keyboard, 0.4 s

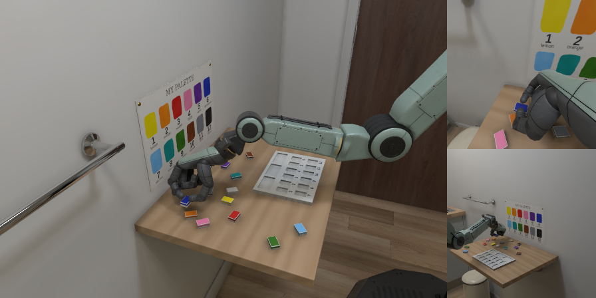R -120 535 686, -26 85 -47, -88 0 48, 6, tips 22 37 129, 24 71 131, 8 53 77, -13 50 69. Base. Camera 1375, -2 48 87, 100 3 0

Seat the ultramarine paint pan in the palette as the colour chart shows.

> d75 r6 w55 e19 x6 middle 0 1 -1 ring -1 2 0
